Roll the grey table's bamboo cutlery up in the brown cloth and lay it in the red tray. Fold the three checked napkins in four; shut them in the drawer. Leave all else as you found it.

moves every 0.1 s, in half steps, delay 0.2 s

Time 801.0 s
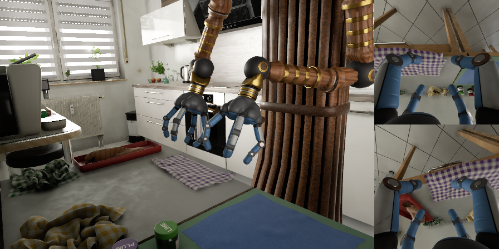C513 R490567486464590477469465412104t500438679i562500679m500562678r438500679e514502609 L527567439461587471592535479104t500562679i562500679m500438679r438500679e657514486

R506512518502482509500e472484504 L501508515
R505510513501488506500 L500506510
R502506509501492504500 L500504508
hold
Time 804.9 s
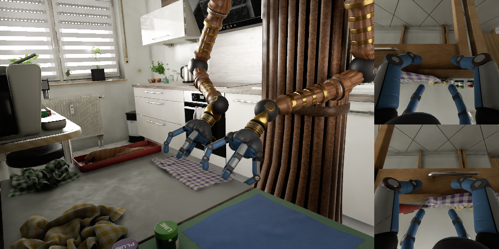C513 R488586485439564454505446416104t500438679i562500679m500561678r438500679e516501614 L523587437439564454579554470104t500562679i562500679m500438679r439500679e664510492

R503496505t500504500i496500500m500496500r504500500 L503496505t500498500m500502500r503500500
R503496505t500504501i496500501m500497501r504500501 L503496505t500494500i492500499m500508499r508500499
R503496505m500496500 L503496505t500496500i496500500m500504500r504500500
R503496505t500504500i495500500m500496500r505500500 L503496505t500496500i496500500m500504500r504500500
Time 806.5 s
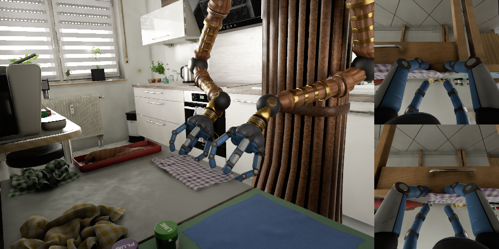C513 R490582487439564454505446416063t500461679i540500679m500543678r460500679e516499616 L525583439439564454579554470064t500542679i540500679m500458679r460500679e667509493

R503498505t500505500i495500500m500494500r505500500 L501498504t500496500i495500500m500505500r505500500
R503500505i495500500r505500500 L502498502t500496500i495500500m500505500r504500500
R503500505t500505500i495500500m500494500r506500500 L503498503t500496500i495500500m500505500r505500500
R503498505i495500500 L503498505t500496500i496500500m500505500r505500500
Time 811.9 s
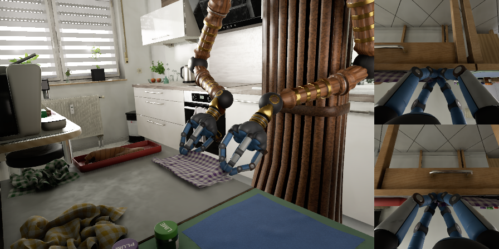C513 R493581489439564454505446416008t500489681i512502681m499516681r490503681e516498618 L528581441439564454579554470005t500514677i509502675m498488676r488499676e670507495

R491478494506500493500 L493476494505500495500
R490472492506500493500e485502485 L491474492506500493500
R486470491506500493500e483502482 L490470492506500491500
R484470488506500493500e486506481 L486468491506500491500
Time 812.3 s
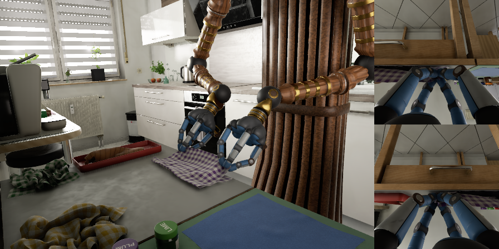C513 R491576487442569457503449414008t500489681i512502681m499516681r490503681e513497617 L526576439442568456581552472005t500514677i509502675m498488676r488499676e669509491

R484470488506500491500e487508477 L486470489506500491500
R484470488506500491500e487510475 L486470487506500491500
R482470488508500491500e492512472 L484470486508500490500
R481472486508500491500e511522470 L481470486508500490500
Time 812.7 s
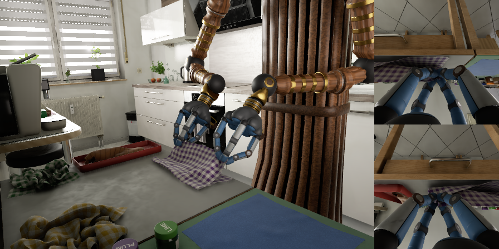C513 R488570485446574460500453412008t500489681i512502681m499516681r490503681e511497616 L524570437446574460584548474005t500514677i509502675m498488676r488499676e665511488

R479472485506502489500e527530467 L479470485506500489500
R477472485506502489500e520528461 L479472485506500489500
R477474485508500491500 L477474483508500490500
R477478485508500491500 L475476482508500490500
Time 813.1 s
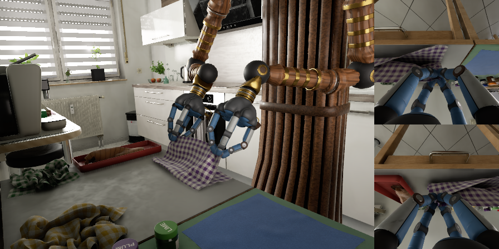C513 R484563481452580465496458409007t500489681i512502681m499516681r490503681e513500613 L520563433452580464588542477005t500514677i509502675m498488676r488499676e657514484

R477480485506500491500e519534447 L475478482506500489500
R475480482506500491500e537542440 L475480482506500489500
R473482484506500491500e531538433 L476482480508500490500
R473484484508502491500e521532429 L474484480508500491500
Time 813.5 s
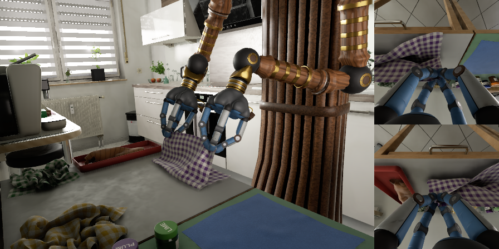C513 R479558477459586469494464407007t500489681i512502681m499516681r490503681e515504606 L514558429459586469591536479005t500514677i509502675m498488676r488499676e645518479

R473486482508502491500e534536417 L471486482506500491500
R472486480506500491500e553542405 L471486482506500489500
R471488482506500493500e566542393 L471488482508500490500
R473492484506500493500e573538387 L473490482506500491500
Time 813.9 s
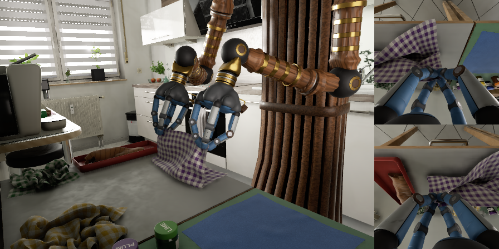C513 R473554472466590474491470405007t500489681i512502681m499516681r490503681e521511594 L508555425465590474593531481005t500514677i509502675m498488676r488499676e632520472

R478494487505502495500e576530383 L477492485506500493500m502513492
R483496492505502497500e568522394 L484496490505500495500
R488498498504500499500e556512410 L489496496503500497500
R496500501502500500500e540508435 L494498499
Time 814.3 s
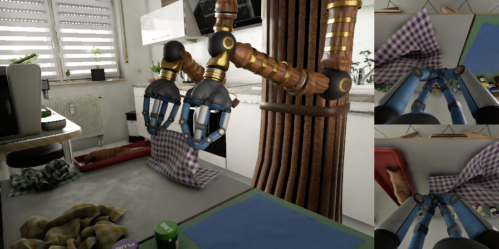C513 R467552468471593478489474404007t500489681i512502681m499516681r490503681e534518575 L503553420471593479595526483005t500514677i509502675m498488676r488499676e620520466

R499500504e526504454
Re520504461
hold
hold
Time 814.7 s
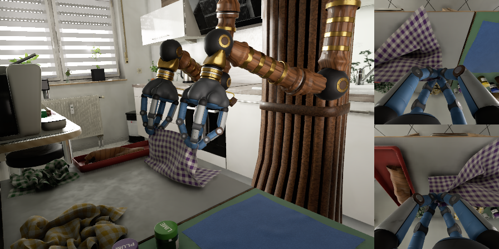C513 R466552468472594480489476404007t500489681i512502681m499516681r490503681e539519568 L502552420472594480595525483006t500514677i509502675m498488676r488499676e617520464

hold
R505502507 L503502505
R508504510498500502500 L508504510498500502500
R511504515495500505500 L512504513497500503500
R517506518495500505500 L515504515497500503500
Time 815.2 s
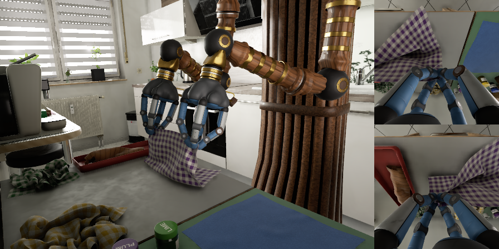C513 R466552468472594480489476404007t500489681i512502681m499516681r490503681e539519569 L502552420472594480595525483006t500514677i509502675m498488676r488499676e617520464

R520508521495500505500e480490537 L519506516495500505500
R522510521494500507500 L519508516495500505500
R522510521494500507500 L519510518495500505500
R522512521494500507500 L519510516495500505500
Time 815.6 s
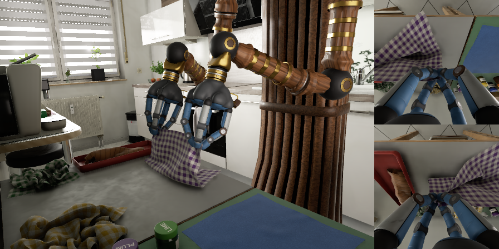C513 R470553471468592477490473404007t500489681i512502681m499516681r490503681e532517581 L505553422469592477595527482006t500514677i509502675m498488676r488499676e623520467

R523512519492500507500 L519510516497500505500
R520514521492500507500 L517510516497500505500
R520516521494498507500 L516508514494500507500
R521516519495498505500 L516510514494500507500
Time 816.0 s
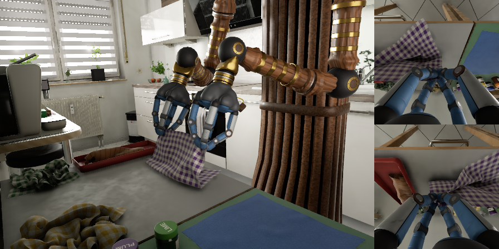C513 R474555474463589473491467406007t500489681i512502681m499516681r490503681e529513594 L509555425466590474593530481005t500514677i509502675m498488676r488499676e631520472

R521516519495500505500 L517512514495500505500
R521518519494500507500e492492517 L516512514497500505500
R519518518494500507500 L513514515497500505500
R519520518494500507500 L514514513495500505500
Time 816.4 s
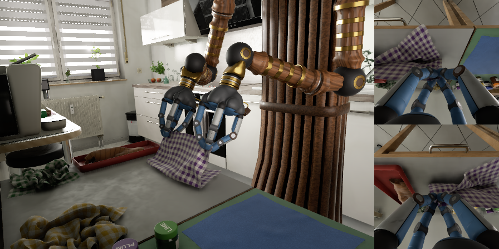C513 R479559478459586469493463407008t500489681i512502681m499516681r490503681e527509604 L512557428461588471592534480005t500514677i509502675m498488676r488499676e638519475

R519522518494500507500 L514514513
R519522518494500507500 L514514513497500503500
R517522518494500507500 L514516513495500505500
R517524518496500507500 L512516511495500505500
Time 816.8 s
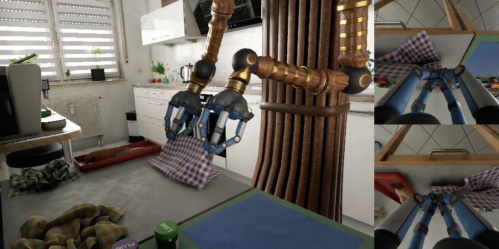C513 R483562481454582465495459409008t500489681i512502681m499516681r490503681e527506611 L515560430459586469591536479005t500514677i509502675m498488676r488499676e644518478

R517524516494498507500 L512516511497500505500
R517524514494500507500 L512516511497500505500
R515524515494500507500 L512514511497500505500
R513524515494500507500e500500502 L508512510497500505500
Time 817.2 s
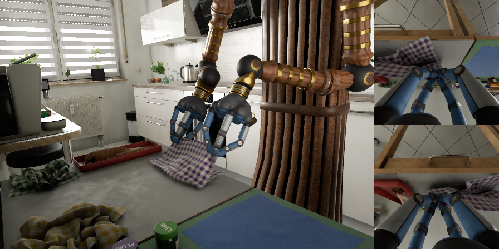C513 R487567484450578462498455411008t500489681i512502681m499516681r490503681e528503616 L517563432455583466589539478005t500514677i509502675m498488676r488499676e650517481

R514526513494500507500 L508514510497500503500
R514528513494500507500 L509514508498500502500
R514526513494500507500 L509512508498500502500
R512526513496500507500 L509512508497500503500
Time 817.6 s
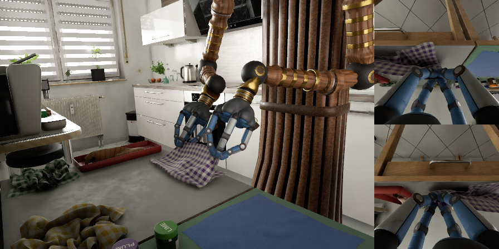C513 R490573486445572459501451413008t500489681i512502681m499516681r490502681e530502620 L519566434453581464588542477005t500514677i509502675m499488676r488499676e656515483

R510526512497500505500 L507510506
R509522508495500503500 L505508505
R507518508497500503500 L503506505
R505512507 L503506503500500502500
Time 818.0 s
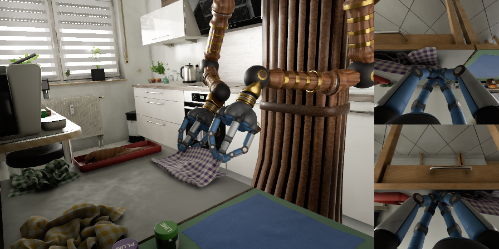C513 R492577488442569456503448414008t500489681i512502681m499516681r490503681e532502621 L521568435451579463587543477005t500513677i510502675m499488676r488498676e658514484

R503508507500500502500
R501504504
hold
hold
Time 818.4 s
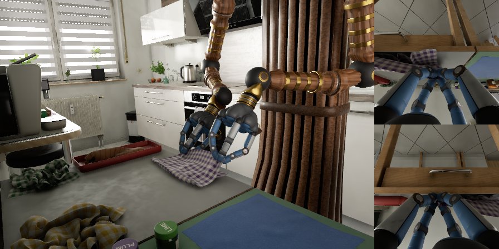C513 R493580489440567455504447415008t500489681i512502681m499516681r490503681e533502621 L521569435451579463587544477006t500513676i510501676m499488676r488498676e659514485

L499502506500500498500
L498504508501502496500
L498508512504502493500
L495510513506500491500
L495512513508500491500
